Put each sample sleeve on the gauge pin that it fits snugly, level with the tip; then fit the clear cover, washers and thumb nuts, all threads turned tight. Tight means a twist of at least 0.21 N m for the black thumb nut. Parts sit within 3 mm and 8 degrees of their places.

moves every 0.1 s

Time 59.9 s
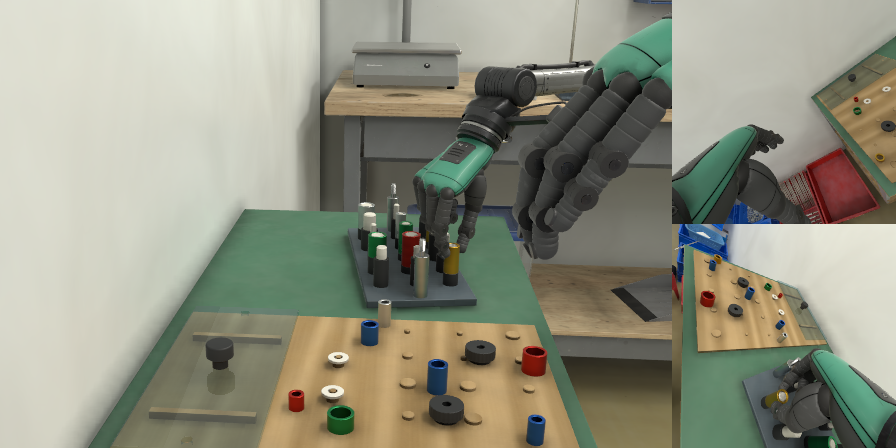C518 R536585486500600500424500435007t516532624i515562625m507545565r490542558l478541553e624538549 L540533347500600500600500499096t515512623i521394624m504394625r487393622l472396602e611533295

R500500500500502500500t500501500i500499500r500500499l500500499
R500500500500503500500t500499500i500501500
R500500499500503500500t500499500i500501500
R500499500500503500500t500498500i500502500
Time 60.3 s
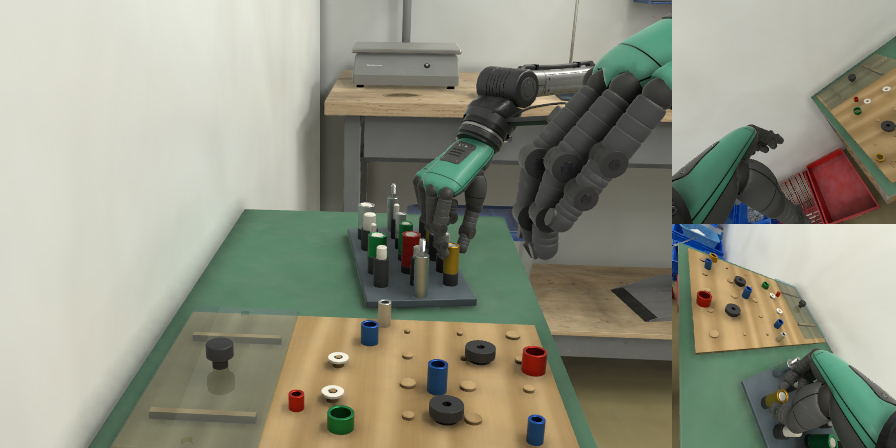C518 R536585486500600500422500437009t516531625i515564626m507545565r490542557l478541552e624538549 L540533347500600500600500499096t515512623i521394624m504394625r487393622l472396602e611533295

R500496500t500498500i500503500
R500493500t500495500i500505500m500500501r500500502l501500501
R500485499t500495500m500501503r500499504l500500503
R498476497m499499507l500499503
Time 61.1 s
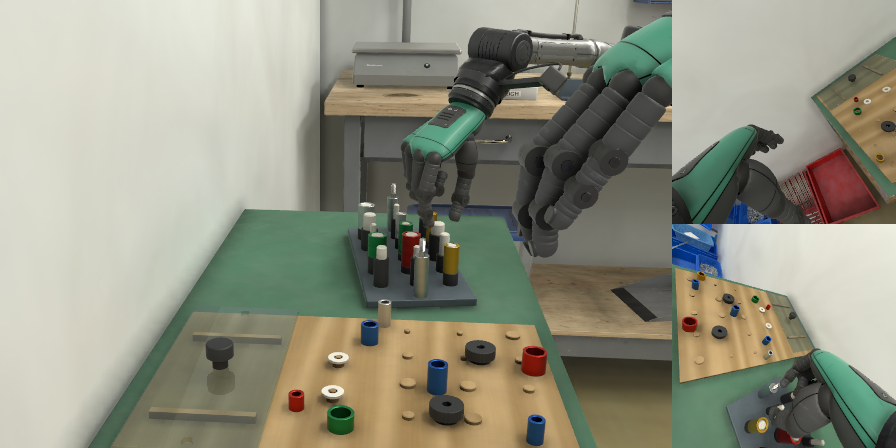C518 R530571478500600500421500439017t515525624i516570626m506543573r490539563l479539557e613531546 L540532347500600500600500499096t515512623i521394624m504394625r487393622l472396602e612532295

R468501459501501500500l500500502e453474479
R468505460r500501501e456478476
R473515466r500501501e463489478
R479520473r500501501e471494481
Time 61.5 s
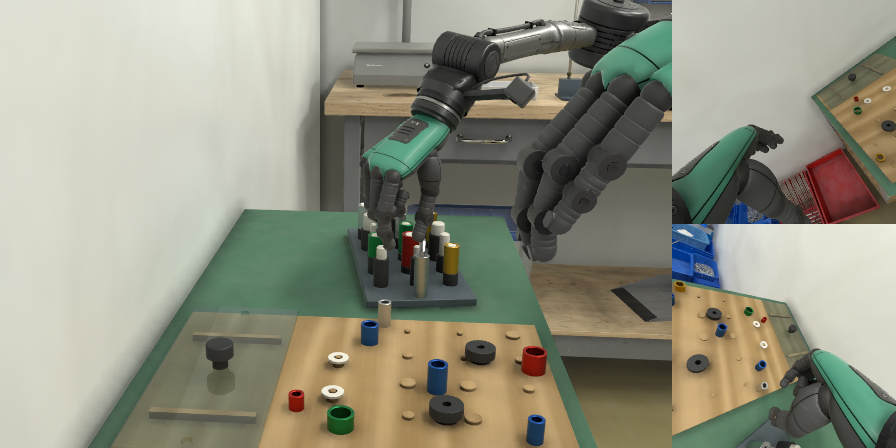C518 R517574461501600501420502440017t515525624i516570626m506543574r490540565l478539559e595522536 L540533347500600500600500499096t515512623i521394624m504394625r487393622l472396602e611534295

R487527483r500500501e480500487
R493527491r500500501
R497522497
R500515500
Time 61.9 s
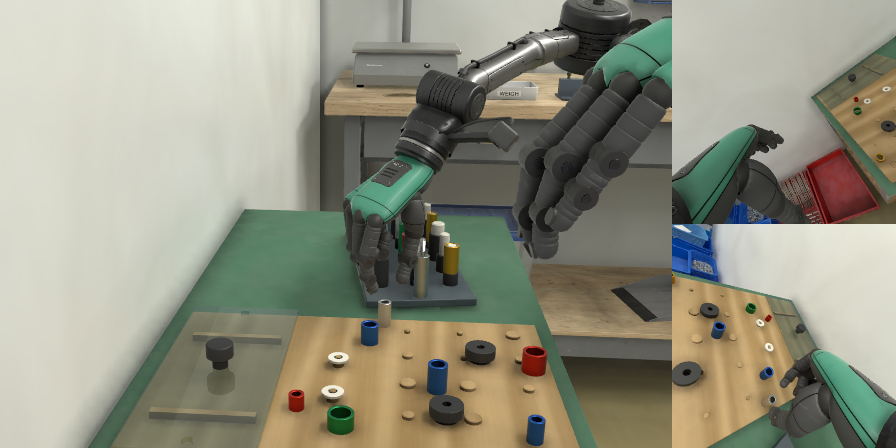C518 R513584456501600501420501440017t515525624i516570626m506543574r490540566l478539559e588523532 L540533347500600500600500499096t515512623i521394624m504394625r487393622l472396602e611533295

R501507501
hold
hold
R500506500t500503500i500497500
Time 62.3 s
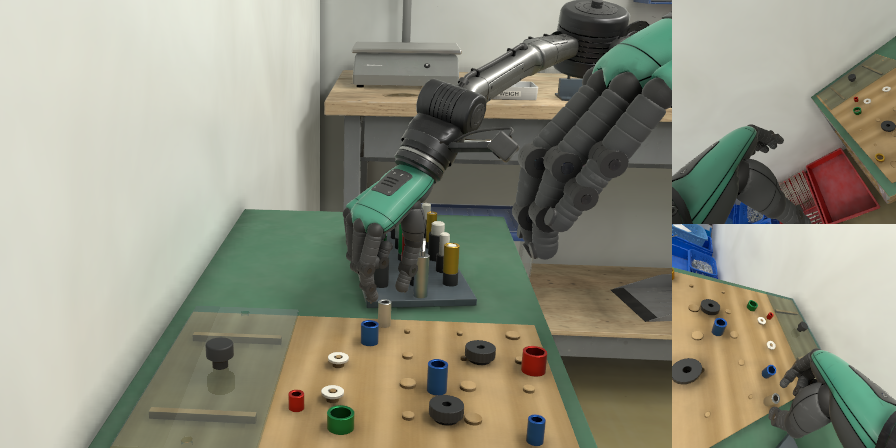C518 R513586456500600501420501440017t515525624i516570626m506543574r490540566l478539559e588523532 L540533347500600500600500499096t515512623i521394624m504394625r487393622l472396602e611533295

R499512500t500505500i500495500
R499513500t500505500i500495500
R500509500t500505500i500494500
R501504500t500504500i500494500
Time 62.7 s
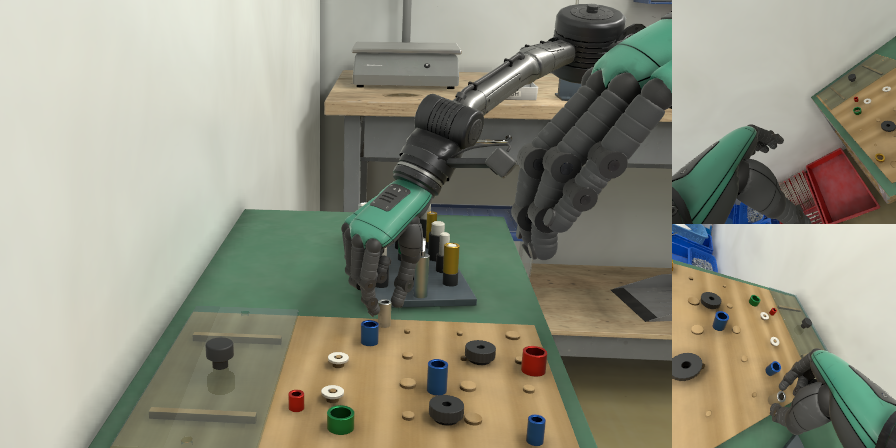C518 R513591456501600501420501440009t515530625i516564626m506544574r490540566l478539559e587525532 L540533347500600500600500499096t515512623i521394624m504394625r487393622l472396602e611533295

R501501500t499504500i500494500
Rt499504500i500494500
Ri500498500
Rt501505498i501494498m500500499r500500499
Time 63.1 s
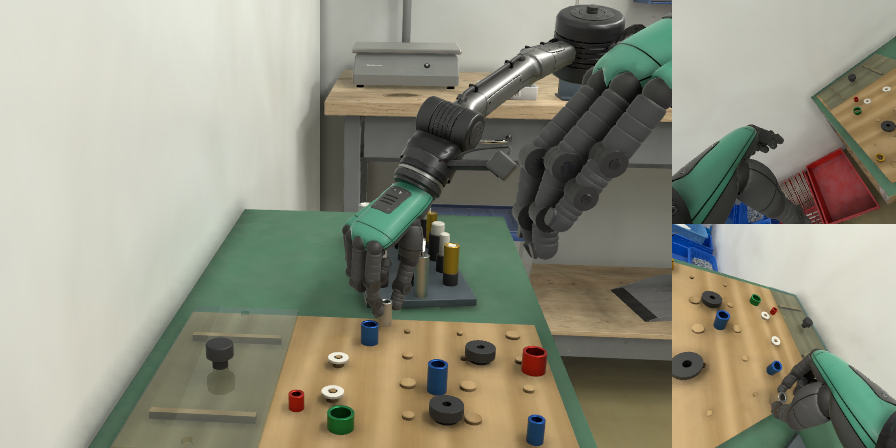C518 R513591456500600501420501440004t515532625i515560626m506544574r490540566l478539559e587525532 L540533347500600500600500499096t515512623i521394624m504394625r487393622l472396602e611533295

Rt502511496i502489495m500500497r500500497l501501498
R500499500t502515495i503485494
R500497500m500500497r500500497l501501497
R500493501m500500497r500500497
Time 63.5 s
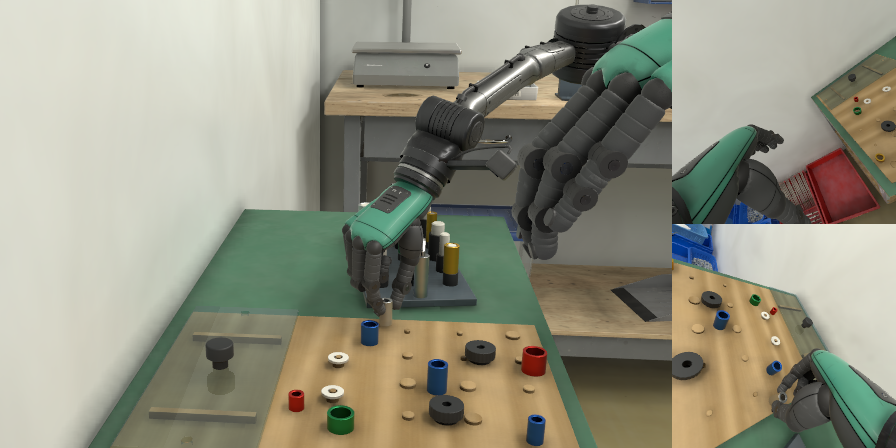C518 R513591456500600501420501440002t515534624i517558625m506544571r490540563l479540557e587525532 L540533347500600500600500499096t515512623i521394624m504394625r487393622l472396602e611533295

R500485507500499500500m500500497r500500497l500500498
R500478515m500500497r500500497l500500498
R500474526500499500500
R499472536500498500500m500500497r500501497l500501498e522499513
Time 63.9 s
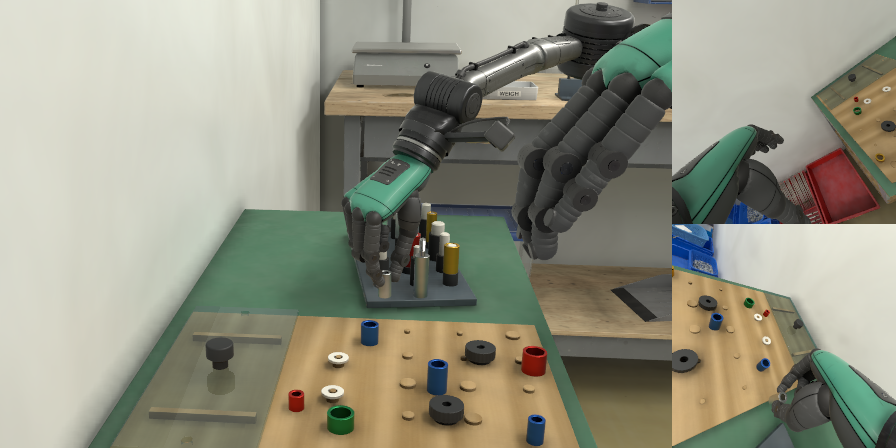C518 R513583462500600501421501439002t515534624i517558625m506544568r490540560l479540554e592525535 L540533347500600500600500499096t515512623i521394624m504394625r487393622l472396602e611533295

R499476543500497500500e523502514
R499482547500497500500t502514495m500500497r500501498l500501498e522506513
R500488549500497500500e521509512
R499491550500497500500t503514495m500501497r500501498l500501498e517508509
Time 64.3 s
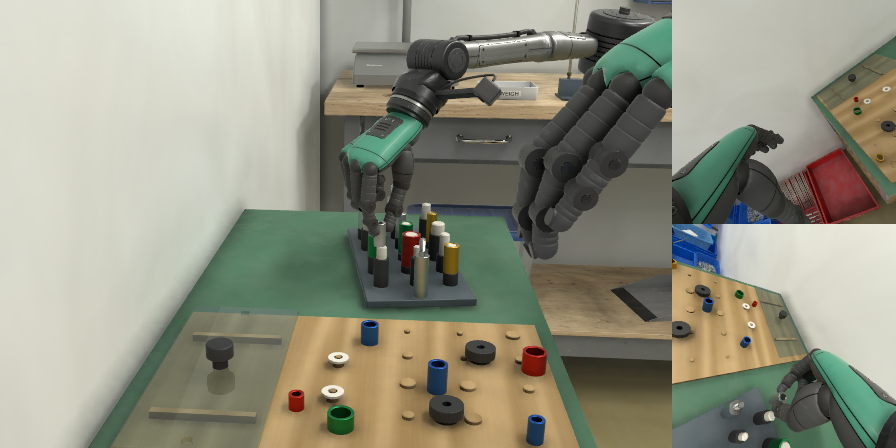C518 R512575479500600500423500436002t515534624i517558625m506544565r490541558l478541552e602527541 L540533347500600500600500499096t515512623i521394624m504394625r487393622l472396602e611533295

R499495550501497499500
R499498547501497499500
R500502539500498500500t502514496r499502499
R500504530500498500500
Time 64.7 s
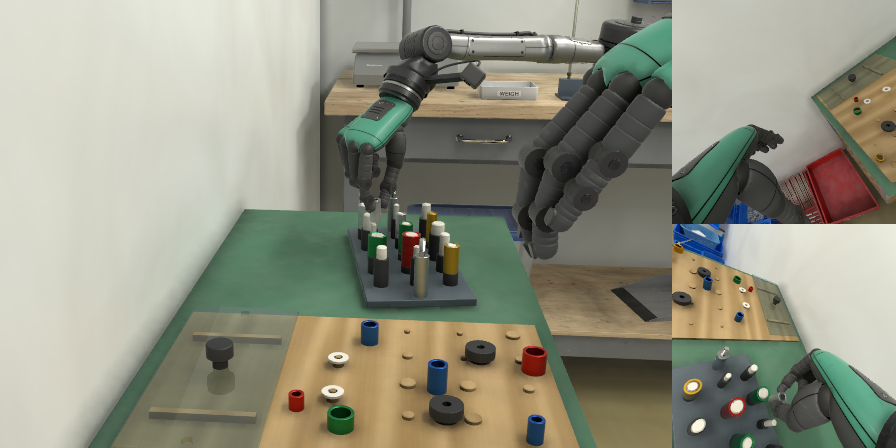C518 R512573499500600500426500432003t516534624i517558625m506545563r490542556l478542551e607530544 L540533347500600500600500499096t515512623i521394624m504394625r487393622l472396602e611533295

R500505520
R500505511
R500503504
hold
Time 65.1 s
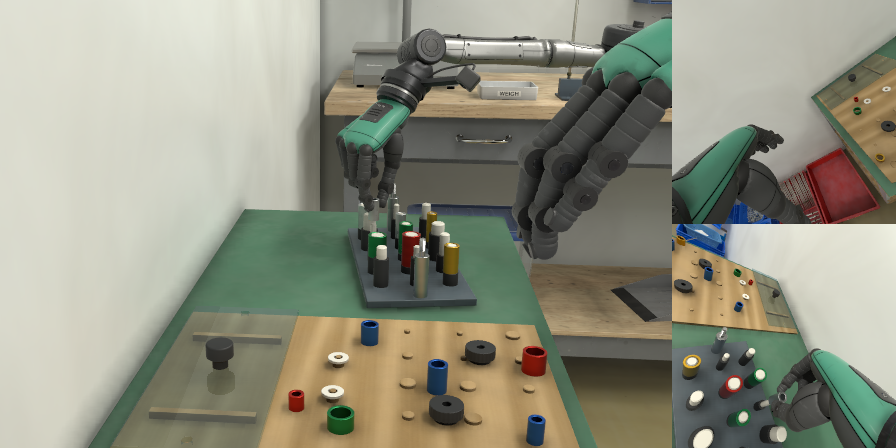C518 R511575507500600500427500431003t516534624i517558625m506545563r490543555l478542551e608531545 L540533347500600500600500499096t515512623i521394624m504394625r487393622l472396602e611533295

hold
R500501500501500500500
R500503500
R500505500
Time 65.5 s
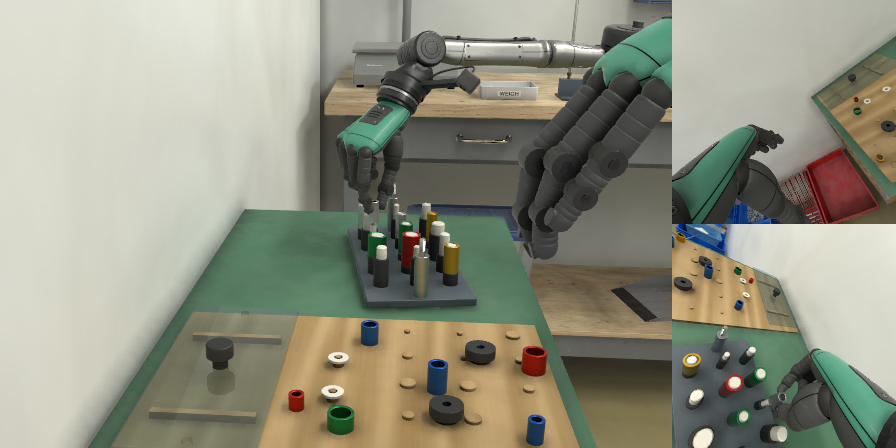C518 R511576507500600501427501431003t516534624i517558625m506545563r490543555l478542551e608531545 L540533347500600500600500499096t515512623i521394624m504394625r487393622l472396602e611533295

R500508500
R501513500
R501516500
R500514500
